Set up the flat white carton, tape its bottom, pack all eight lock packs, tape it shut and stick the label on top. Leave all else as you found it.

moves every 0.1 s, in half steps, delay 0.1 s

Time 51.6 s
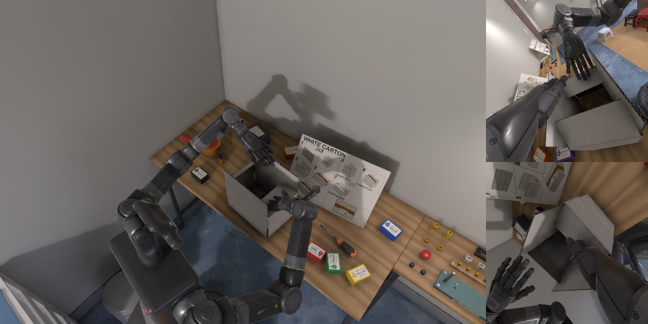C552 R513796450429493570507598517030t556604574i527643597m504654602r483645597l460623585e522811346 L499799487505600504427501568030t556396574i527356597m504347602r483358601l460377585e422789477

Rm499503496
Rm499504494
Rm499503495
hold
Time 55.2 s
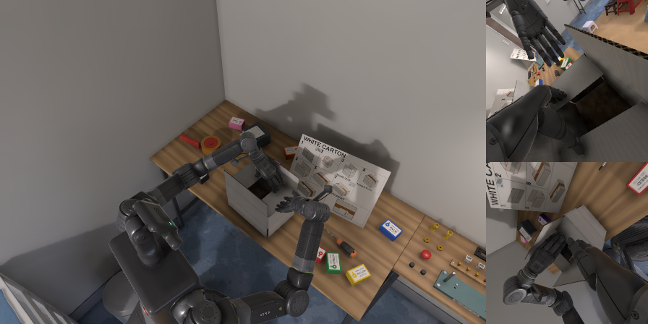C552 R524785441429500570516597517030t556604574i527643597m504654601r483645597l460623585e528803341 L513823474507599507432500573096t515511623i521395624m504394625r487394621l472397603e427802470

R481478479499486433500 Lt500497501
R463490483499482418500 Lt500500499
R452498488498482410500 Lt500502499
R448500487499482408500 Lt500505498
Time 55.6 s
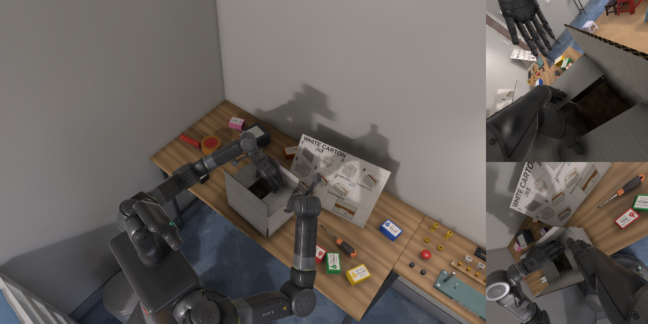C552 R519784437431536563560578520030t556604574i527643597m504653602r483645597l460623585e532796340 L513823474508599507432500573096t515511622i521395624m504394625r487394621l472397603e427802470

R447500489499480408500 Lt500506498
R445502488498480407500
R445508490498480407500 Lm500498500
R446514493499480408500e504458515
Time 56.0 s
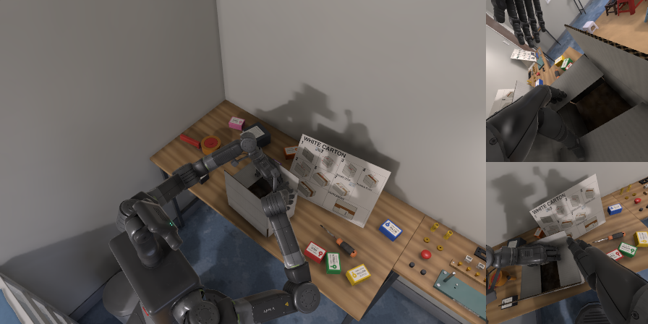C552 R510786435459572555591529530030t556604574i527643597m504653602r483645597l460623585e534788341 L513823474508599507432500573096t515515621i521395624m504395625r487394621l472397603e427802470

R453528501499480408500e500464520 Lm500497500
R460542508499480408500e497474525
R467560516498480407500e491488530 Le498496503
R473570520498480407500e484494536 Lm501497500
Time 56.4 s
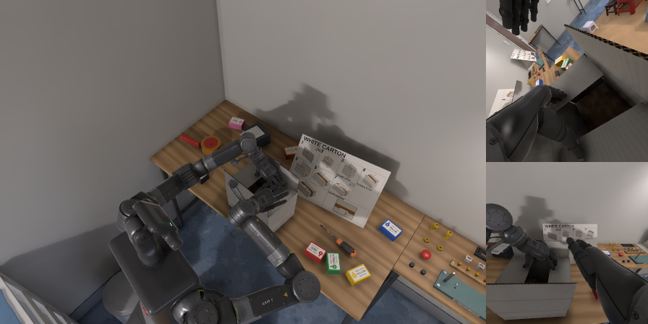C552 R503795436502586552586472543030t556604574i527643597m504653602r483645597l460623585e533783345 L513823474508599507432500573096t514516620i521395624m504394625r487394621l472397603e427802470

R474574523500482411500e482500539
R468576524499482418500e476506547
R458566521499486436500e468516556
R442556520500490456500e460520562
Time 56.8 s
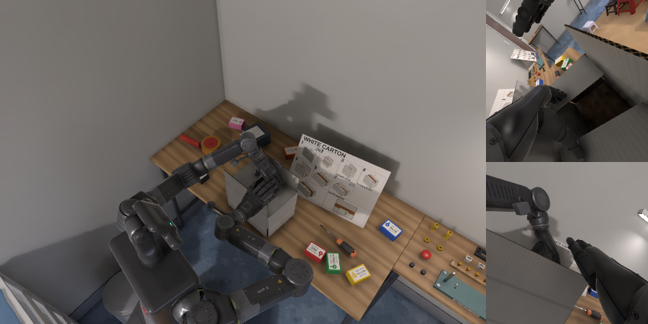C552 R499808441540574553554433551030t556604574i527643597m504653602r483645597l460623585e529784354 L513823474508599507432500573096t515516620i521395624m504393626r487394621l472397603e427801470

R431544517500494476500e455526563
R430538516e454528558
R442534512500500497500
R465532512 Lm500499499
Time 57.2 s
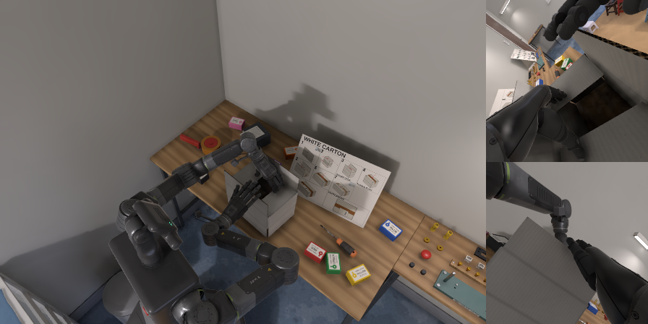C552 R486816444547569555545428553030t556604574i527643597m504653602r483645597l460623585e520789365 L513823474508599507432500573096t515516621i521395624m504393626r487394621l472397603e427801470

R488528513
R510524517
R524522522
R533522526e506500492
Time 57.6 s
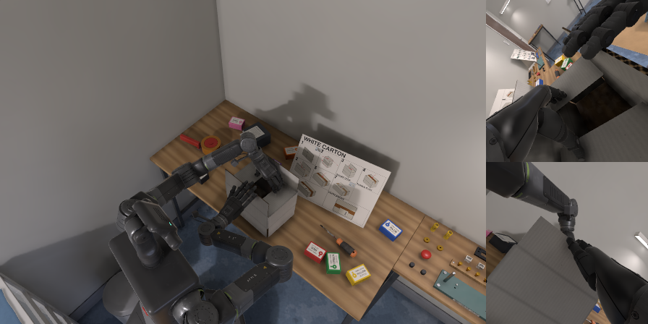C552 R486820447548569555545427552030t556604574i527644596m504653602r482646596l460624583e518792367 L513823474508599507432500573096t514516620i521395624m504393625r487394621l472397603e427801470

R533524529r500498502e505498493 Lt501501500
R535526527i500497503m500499502r500497504l501497503e505500493 Lm501500501
R526524521i500497504r500496505l501497504 Lt502501500
Rl501496505
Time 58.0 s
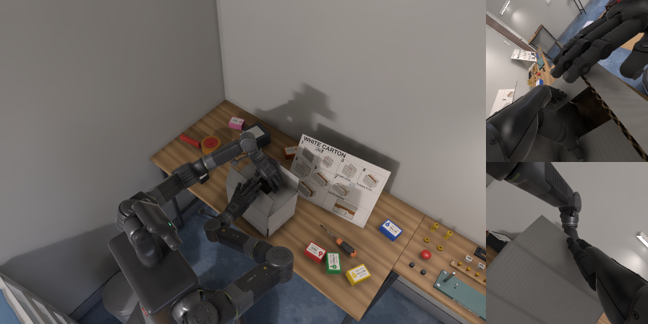C552 R492823453549568555544426551032t556604574i527645594m504655600r482648594l460625582e519791366 L513823474508599507432500573096t514516621i521395624m504393625r487394621l472397603e427801470

R506512502
Ri500496505m501498502r500495505
Rr500495506l501496505 Lm500501500
Ri500496505m500498502l501495505 Lt502501500
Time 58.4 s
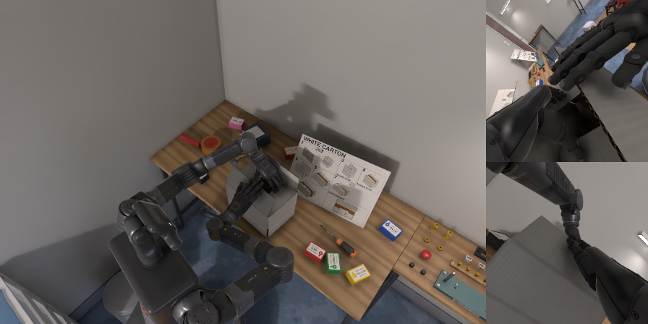C552 R493824454549568555544427551031t556604574i527645595m505654602r483645596l460624584e519791366 L513823474508599507432500573096t514517620i521395624m505393625r487394621l472397603e427801470

Ri500496505r500496505 L498492503t501493503i500503501m500504500r500503500l500503501
L496448512504500498500t501486503i500508501m499509500r500509500l500507504
Ri500497504m500499501l500496505 L491398523506500495500t500483503i500511501m499513500r500513500l500510505
Ri500497503r500495505 L479370539512498487500t500485502i500512500m500513500r500512500l500511504
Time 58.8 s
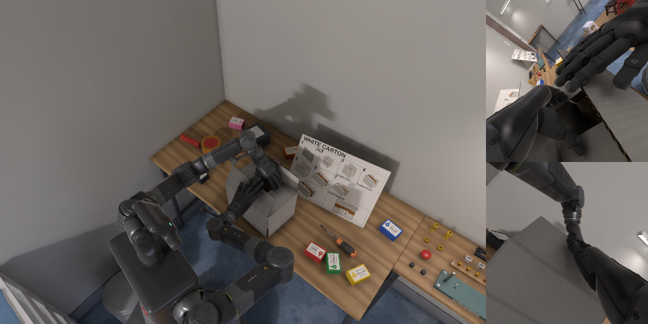C552 R493824454548568555544427552030t556604574i527645595m504653603r482645597l460623585e519791366 L513815476509599509432500573088t515505623i521403626m504402625r487403621l472404607e427797472

L467378553518496481500i500511500m500512500r500513500l500510502
R502510497i500495505m500501500l500497503 L462400564521496478500t500497499i500511500m500512500r500511500l500507501
R504512498i500496504m500501499l500497503 L469422571521496478500t499497498i500504500m500505500r500505500l500503500
R509516501497498505500i500495505 L491452575516498484500t499492499i500504499m500505500r500503500
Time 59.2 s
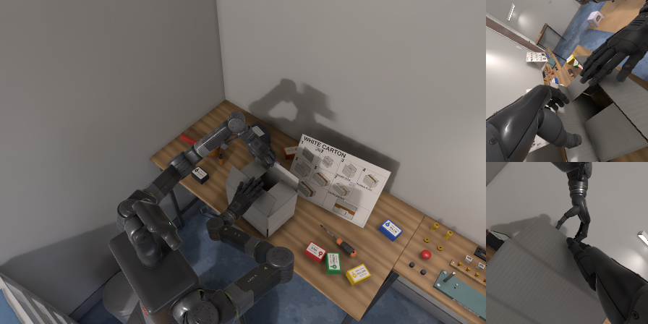C552 R493824454548568555544427551030t556604574i527644596m504653602r482643599l460621587e519791366 L507796487521596520430500572066t515496625i521416626m504415625r487416621l472415609e423791476

R512518504497496505500i500496504m500496504l500498501 L512474573510498490500t500494500i500503500m500502500
R514520505i500497503m500500499r500499501 L529498563506498495500t501482499i500511499m500507499
R512520504498496503500i500497501m500502497r500501499l501500500 L533514553t500499500i500501500m500501500
R509516501498496503500i500498500r500503497l500501499 L524528535t500501500
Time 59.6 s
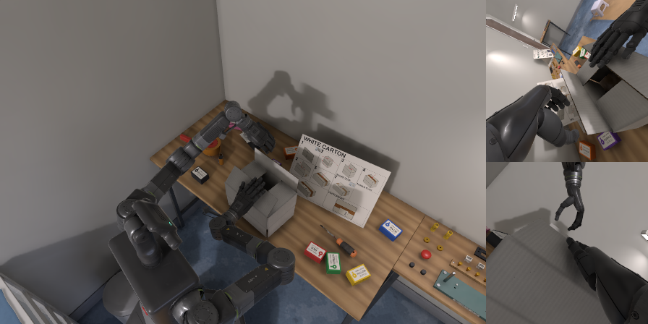C552 R495826456547569556544427553028t556604574i527642599m505652604r482641601l460620587e520792364 L511793502526593526429500571046t515482624i521423625m504420625r487417621l472415609e425784477

R506510499i500499499m500502496 L510532514500500500500
R504508498i500500498m500501497r500502498 L493536495
R502506497i500501498m499500497l500500501 L481534482t500501500
Ri500502498r500501499 L471528469
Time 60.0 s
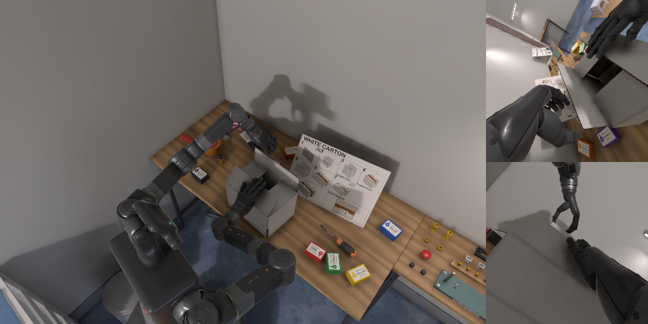C552 R496827456546569556544427553029t556604574i527642597m505654602r482644598l460622585e520792364 L511799504526593526429500571054t515488624i521419625m504418625r487417621l472415609e425785476

Ri501503497m499498499 L463520459
Ri500499502m500500501l500499501 L455524453
Rm500501501l500499501 L453532449
Ri500499502 L453542452i502499501e440542504
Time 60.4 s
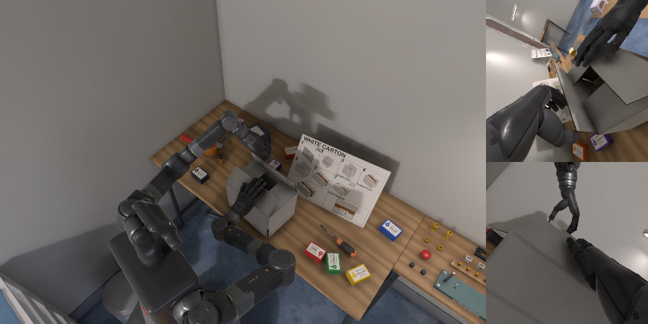C552 R496828456546569556544427553030t556604574i527644595m504654601r482646597l460624584e520793364 L503803496527592526429501570054t515488624i519419625m504418625r487417621l472415609e414796478

Ri500501500r501499501l500498502 L460548456
Rl501498503 L467552464i503497501
Ri500499502r501499502l501497503 L477554471
R503502500495498504500r501499502 L484548478
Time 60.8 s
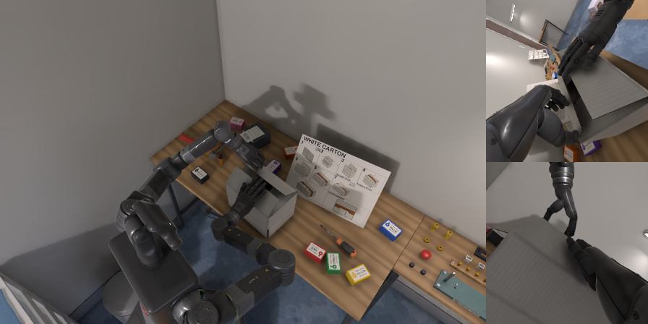C552 R496828456546569556544427553031t556604574i527645595m504654601r482645597l459624584e520793364 L497811490527592527429501570054t515488624i519420626m504418625r487417621l472415609e406801478

R504504501494498505500 L490542483i504497500
R504510501489498509500 L494530488
R506514502486500512500r501499501l502498503e503492500 L496522492
R506520502482500514500e504490498 L496512495
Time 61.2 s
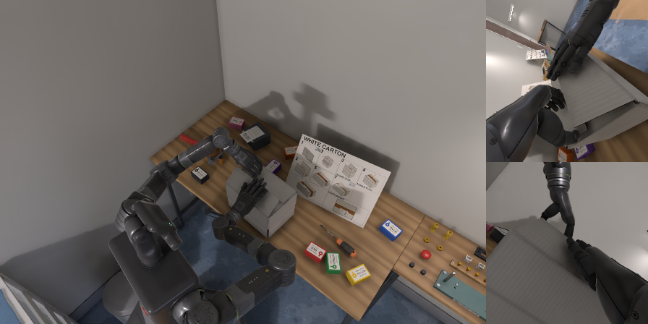C552 R496829456544572553546431556030t556604574i527644596m504654601r482646597l459622585e520792363 L496817488527593526429501570055t515488624i522418626m504418625r487417621l472415609e402806477

R506524502480498518500r501498501
R504528501477498518500r500499500l501499502
R503530500478498521500r500499500l501499501 Li501499500
R500532497476500520500r500500499
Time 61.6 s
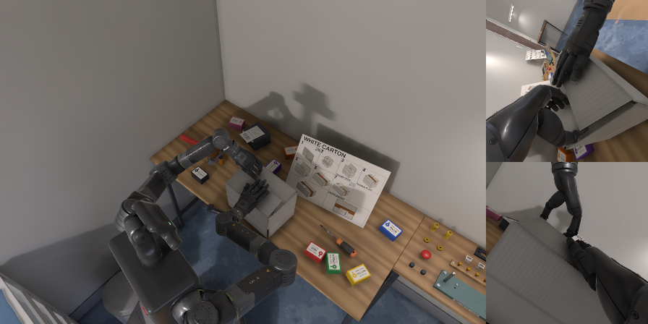C552 R497834456535583542553445565030t556604574i527643597m504654601r482644599l461622587e521791363 L495818488527593526429501570055t515488624i522417626m504418625r487417621l472415609e401806476

R501530496478500521500r501500498l501499500
R498522496484498516500r501501497
Rr501502496l500501498 Li501500500
Ri500500499r500502496l500500498
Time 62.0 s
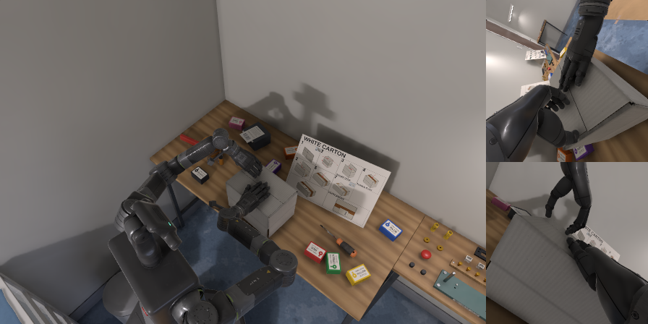C552 R496837456529589535557455569030t556604574i527644596m504654601r482645598l461622587e521792363 L495818487527593526429501570056t515488624i522417625m504418625r487417621l472415609e401806476

Rm501499501r500501496l499500498
Ri500499501r500503494 Li500501500
R504508505494498505500m501498502r500503494l500499498
R506498519492496504500m501498503r500500499l500498500e497484510
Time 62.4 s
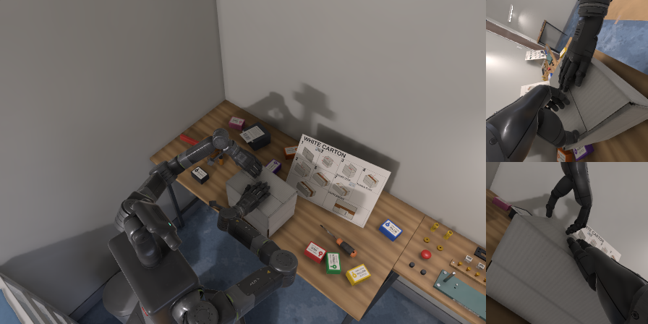C552 R496837456528590535557456569030t555605574i527645595m504655600r482647593l460623584e521792363 L495818487527593526429501571056t515488624i522417625m504418625r487417621l472415609e401806476

R511496530491496506500i500498503r500499502l500499500e496480517 Li500501500
R514502535m501497504r500497506l500499501
R515508523495498504500t500499501r500499503 L498482506t500495500i500505500m500505500r500505500l500505500
R510508510m501498502r500498503l500500502 L497446518
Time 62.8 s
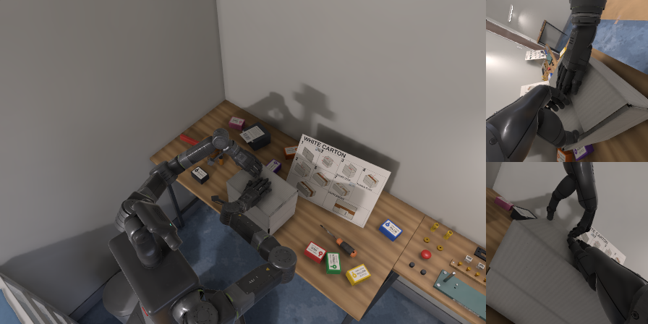C552 R499836462525591533556458571030t555605573i526645596m504655601r482646596l460621584e520789365 L495818488527593526429501571053t515487624i521419625m504419625r487418621l472417609e402806477

R504508501m501498503 L491418530i500505500r500505500l500504500
R501508498t500499502i501498502m502497503l500499503 L482416536t500493499i500503500r500502500l500502500
Rt501498503m502497503r500498502l500501500 L467434543500496500500t500499500i500501500
Rt499499503m501496504 L455452549497490500500t500496500i500503500m500502500
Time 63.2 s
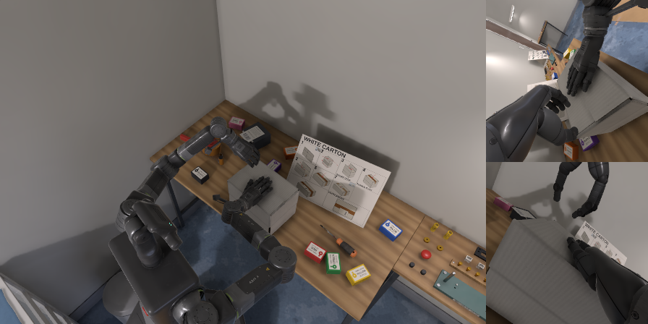C552 R499836462525591533556458571030t555604573i526644596m504654601r482646596l460622586e520789365 L493805494527593526429500571043t515481624i521424625m504423625r487423621l472421609e404800479

Rt500499502i501498502 L444478561496476499500t500502500i500499500m500501500
Rt500499502 L432500574491460499500t500502500i500499500
L421524586487444498500m500499500
Ri502498503r500498502 L414538596484432498500
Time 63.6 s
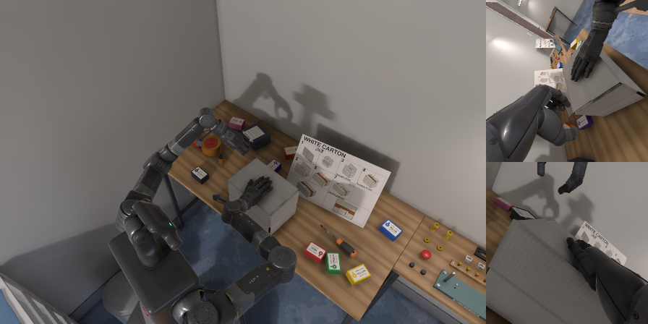C552 R499836462525591534556458571030t556604574i526644596m504654601r482645597l460623585e520789365 L479803509521594526414505551044t515482624i521424625m504424625r487423621l472421609e392797481

L411548601481426499500
Ri502497503m502496504 L408550604481422499500
Ri501499501r501498503 L408550604482422497500
Ri501499501m502496504 L409550602484422498500
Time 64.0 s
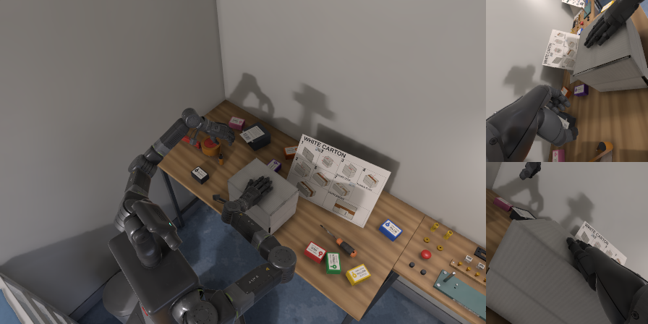C552 R499836462525591534556458571030t556604575i527644597m504654601r482645597l460623585e520789365 L463811526511597522401509509044t515483624i521424625m504423625r487423621l472421609e380799480

Ri501498502m502496505 L409550602484424498500
L407550606481422499500
Ri501497502 L407550606482424497500
Rm501496505 L407552606484424498500
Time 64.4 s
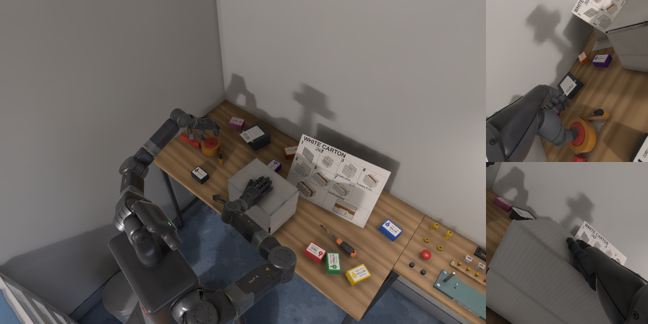C552 R499836462525591534556458571030t556604575i527643597m505654602r483645597l460623585e520789365 L442823549502599512413508452044t515483624i521424625m504423625r487423621l472421609e370799478

Rt500499501i500497503r500498502 L409552607483424500500
Ri500499502 L409552607481422499500
L428540584486438500500
Ri500498503m501495505 L461522544494466501500
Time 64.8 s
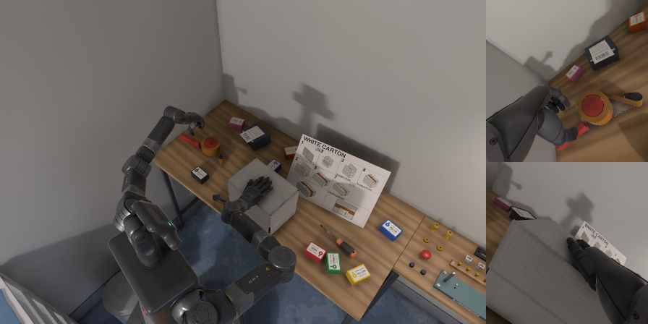C552 R499836462526591534556458571030t555604574i527643597m504654602r482645597l460623585e520789365 L425832568501600500446501416044t515483624i521424625m504423625r487423621l472421609e376797480

Rt499499501
Rm502496504 L504498498502498501500
hold
Rt500500502i500498502
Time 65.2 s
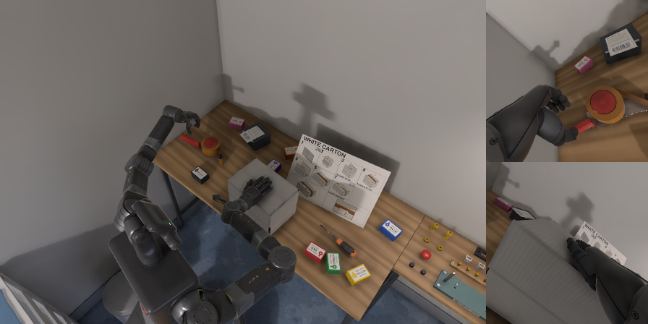C552 R499836462526591534556458571030t555603574i527643597m504653602r482645598l460623585e520789365 L423833570500600500450500413044t515483624i521424625m504423625r487423621l472421609e377797480

hold
Rt499500502
Rt500499501 L503500500
Rt501499501
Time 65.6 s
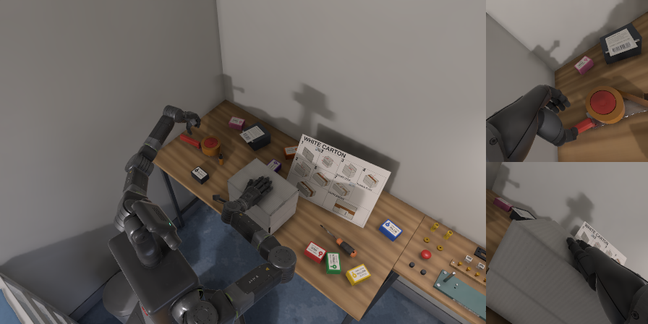C552 R499836462526591534556458571029t555604574i527643597m504653602r482645598l460623585e520789365 L423833570500600500450500413044t515483624i521424625m504423625r487423621l472421609e377797480

Rt500499501
hold
hold
L497538500
Rt499499502 L493580503
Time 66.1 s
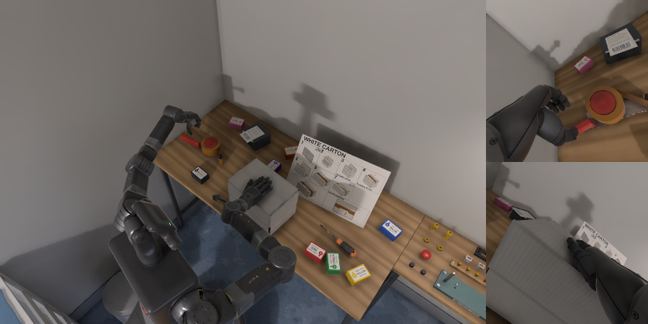C552 R499836462526591534556458571030t555604574i527643597m504653602r482645598l460623585e520789365 L424834570500600500450500413044t515483624i521424625m504423625r487423621l472421609e377797480

L489606502
L489594505
Ri499499502r501499502 L493580503
L497566500
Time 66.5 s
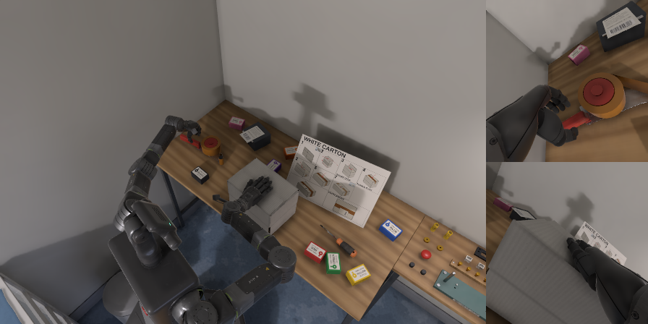C552 R499836462526591534556458571030t555604574i527643597m504653602r482645598l460623585e520789365 L422852571500600500450500413044t515483624i521424625m504423625r487423621l472421609e379802479

Ri500499501r501499501 L498554499
Ri500499501 L498544499t500497500i500502500m500503500r500503500l500503500
Rt500500501i500498502r501498502 L501526498t500495500i500505500m500505500r500505500l500505500
Ri500499500r501500500 Lr500505500l500505500
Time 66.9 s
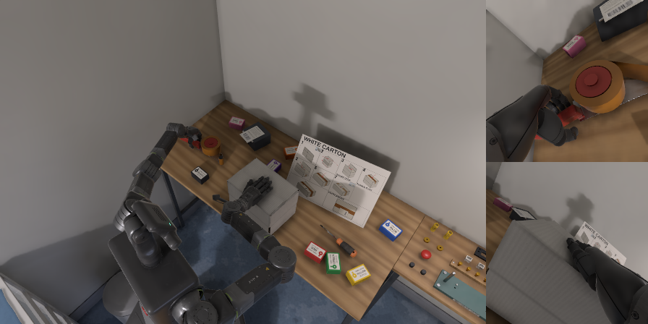C552 R499836462526591534556457571030t555603575i527643598m504653602r483644599l460623585e520789365 L421863571500600500450500413040t515480624i521426625m504426625r487426621l472424609e384805478

Lt500496500i500505500m500505500r500505500l500505500
Rt500499500i500500499r500500499 Lt500497500i500505500m500505500r500505500l500505500
Rt501499500i500500499m501497503r500500499 L500498497t500497500m500505500r500505500l500505500
Ri500500499r500500499 Lt500496500i500505500m500505500r500505500l500505500
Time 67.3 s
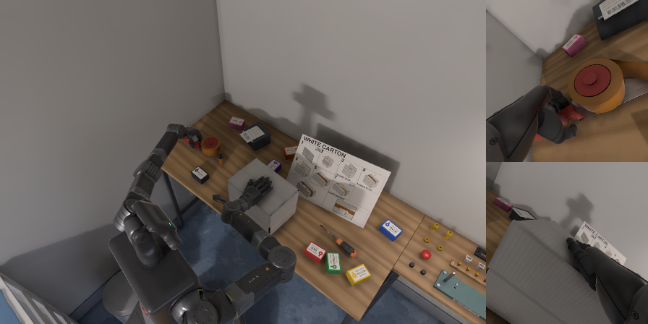C552 R499836462526590534556457571030t555604575i527643598m504653603r483644599l460623585e520789365 L421864571500600500450500413029t515476624i521432625m504432625r487432622l472430609e384805478

Rt500500501i500500498r500500498 Lt500496500i500505500m500499500r500505500l500505500
Rt501500500i500501497r500501497 Lt500496500i500505500m500499500r500505500l500505500
Ri500501496m502497502r500502496 Lt500496500i500505500m500498500r500501500l500506500
Ri500502495r500502495 Lt500496500i500505500r500499500l501506500
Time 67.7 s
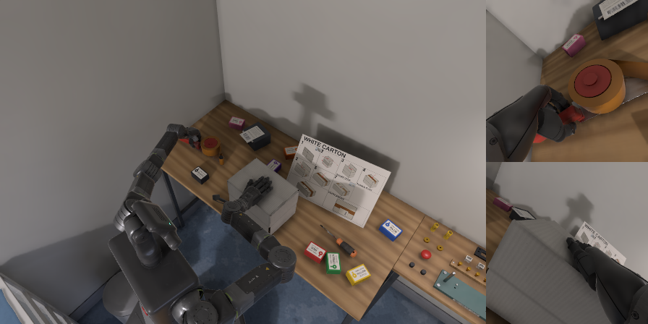C552 R499836462526591534556457571030t556604574i527643597m504653602r483644598l460623585e520789365 L421864571500600500450500413023t515472624i521437625m504432625r487437622l472436609e384805478

Ri500503494m502497504r499503494 Lt500499500i500501500r500501500l501501500
Ri500501498m501496504r499503494 Lt501488497i500506498m500504499
Rt500499502i500498503m501496505r500500499 Lt502476492i499512496m500507498r500503499l500499500
Ri500498504r500498503 L501492498500500503500t503470487i499516493m500508497r501504499l500502499
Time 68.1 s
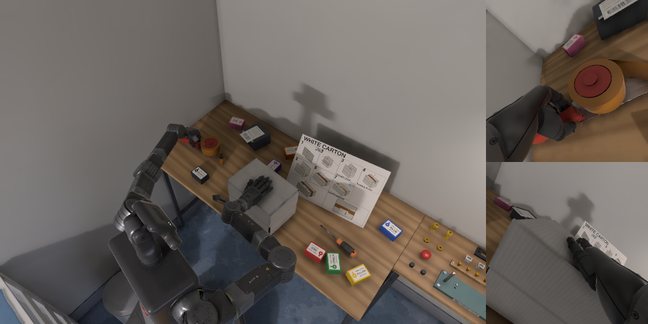C552 R499837462525591533556458572031t556604573i527645593m504654600r482648592l460623585e520789365 L421864571500600500450500413018t515470624i521438626m504436624r487437622l472437610e384805478

Ri500498504m501497504r500497505 L509468494508500516500t503472488
Rt500498502i500499502m501495506r500499503 L521438488518500530500t503471488i499518493m500506498
Ri500499502l500499500 L535414478527500544500r500505498
Rt501498502i500498502m502495506r500499502 L544402473530500551500t502473489i499520493
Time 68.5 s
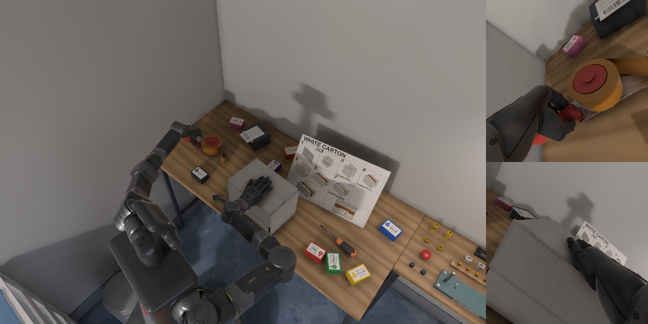C552 R499836462525591533556458571031t555604574i527645595m504654601r482646596l460623585e520789365 L423857570487599507450500413016t516468623i520437626m504436624r488437622l472438609e381805477

Rt500499502i500498503m502495506r500498502 L558398468534500556500
L567398462536500560500e543482511
Rt498499502m502495506l500500501 L574396459534500559500
Rt499499502i500499501r500498502 L571388460532500555500
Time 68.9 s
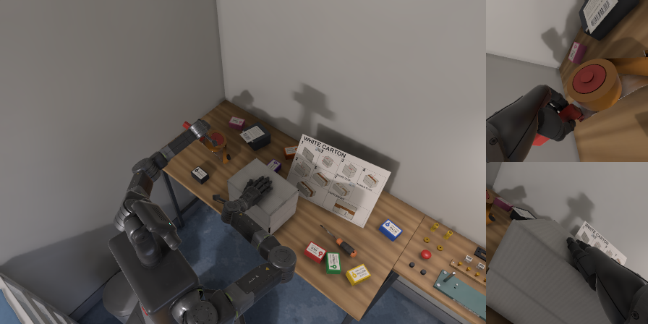C552 R499836462525591533556458571031t555604574i527644597m504654602r482645597l460623585e520789365 L434835564448580530450500413016t516468623i520437626m503437624r487438621l472438609e386802479

Rt500499502i500498502 L559376466526500543500
Rt499499502i500499501m502496504 L543374474518500530500
Rt497500502r501498502 L523408485511500515500t500473489i501521492r500502500
Rt498500502r501498503l500500499
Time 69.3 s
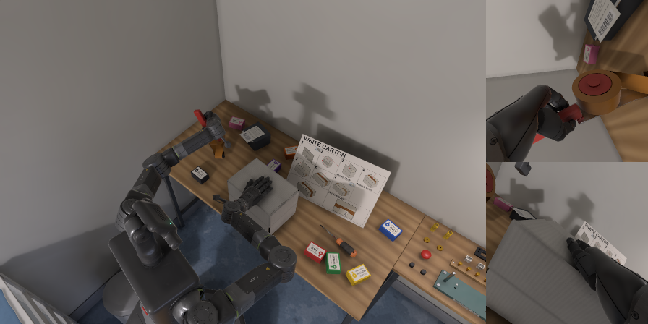C552 R499836462526591534556458571030t555603575i527644597m504654602r482645597l460622586e520789365 L442815559432563539450500413016t517468624i519437626m503437624r487439621l472439609e395798481

Rt496501502m502495505
L498496499
Rt496500501i501499501 Li498519492r501504499l499501500
Rt497500501r500498502
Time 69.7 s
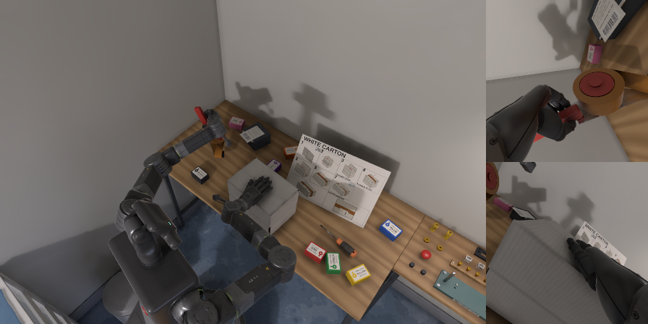C552 R499836463526591534556458571030t554604575i527644596m504653602r482645598l460622585e520789365 L442813559432561540450500413016t517469624i522437626m504437624r487438621l473438609e397797481

Rr500499502
Rt497500501i500498501
L500494497
Rt496501501r500499501
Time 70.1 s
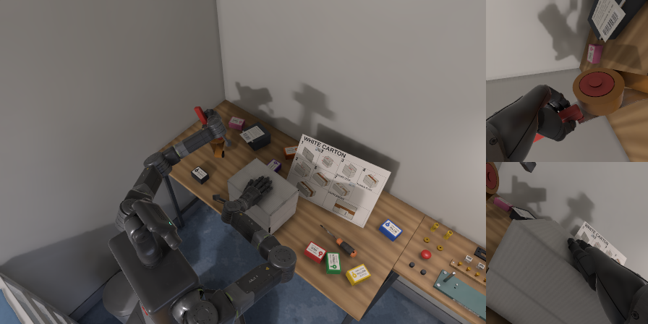C552 R499836463526591533556458571029t552605575i527643596m504653602r482645597l460622585e520789365 L442813559432561540450500413016t516469624i522438626m504437624r488438622l472438609e397797481

Ri500497502
Ri500498502r500498502
Rt498500501i500498503r500499500
Rt499499501m502495506r500499501 L510474480500502503500
Rt500499501i500498502r501498502 L524434446501506508500t499472489l500502500
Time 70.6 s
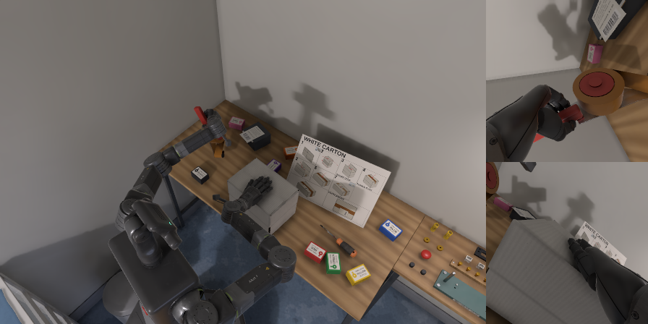C552 R499836463526591533556458571028t552605574i527643596m504653602r482645597l460622585e520789365 L442813559432561540450500413016t516469624i522438626m504437624r488438622l472438609e396797481

Rt498500501i500498503 L538400419503512512500
Rt497500501i500497503 L544386408507514515500
L542388407508514516500
Ri500498502r500498502 L543388405508514516500e533462506
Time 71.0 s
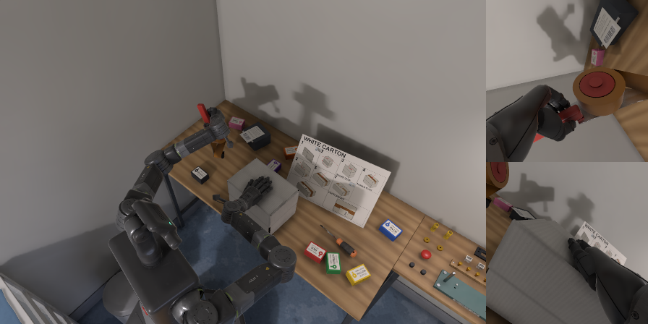C552 R499836462526591534556458571028t552605574i527643597m504653602r483645597l460622585e520789365 L449795545430554547444498418017t516469624i522438626m504438624r488438622l472438609e400792482

Ri500497504 L542394407508516516500
Rm502496505 L541400411511518515500
Ri500498503 L543408415512518514500e565506485
Ri500499502m502497504 L538420426512516511500e586546466
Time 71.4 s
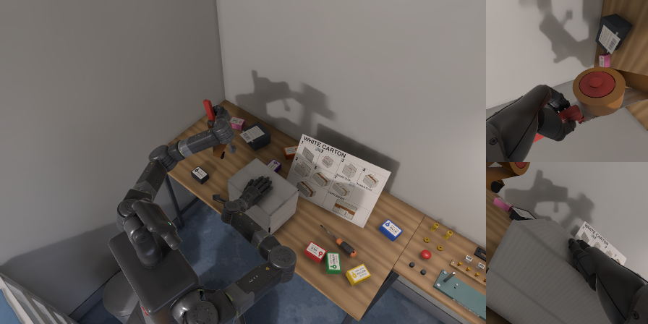C552 R499836462526591534556458571028t551605574i527643597m504653602r482644598l460622585e520789365 L456777530430545556436497423017t516469624i522438625m504438624r488438622l472438609e405787483

Rm502496504 L532436434509516509500e591560455
Ri500499501m502495505 L526444440510514507500e574540459
Rm502496503r500498502 L534436428516520509500t499471488m501504499l501503499e570524461
Rr500498502 L545424409520528510500e580518454
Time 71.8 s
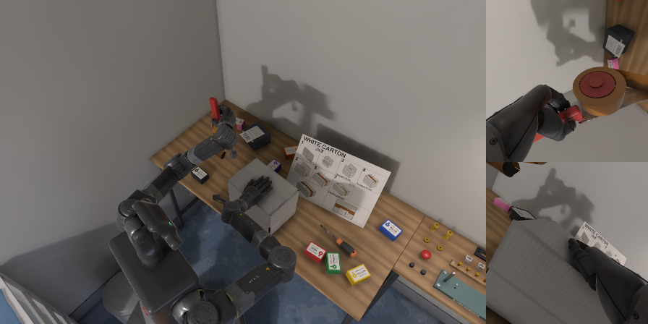C552 R499836463526590534556457571028t551605574i527643598m505653603r482644598l460622585e520789365 L463763517436535568427498432017t516469624i522438625m504438624r488438622l472438609e424796474

Rr500498502 L557420393524538507500e587522440
Rm502497502r500498503 L563426385526546504500e574516445
Rm502497502 L567444383526552501500
Rm501498501r500499502 L569458382526558499500
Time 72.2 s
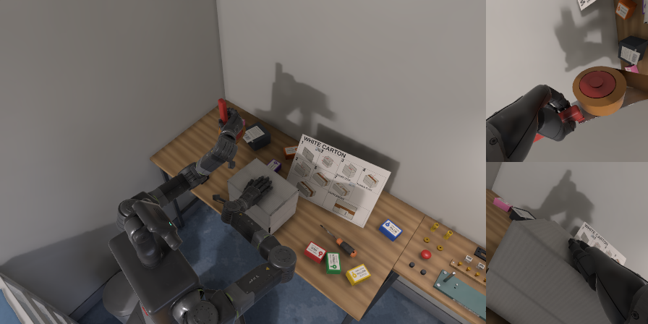C552 R499836462526590534556457571028t551605574i527643597m505653603r482644598l460622585e520789365 L473750500452522585414503450017t516469624i522438625m505438624r488438622l472439609e436798466

Rm501499500r500499501 L574472383523562495500
Rm501500498r500499500 L580484385520564492500
Ri500499500m502500497r501500500 L583494387516564492500
Rm502501496r500500501 L585500388513566492500e497508498
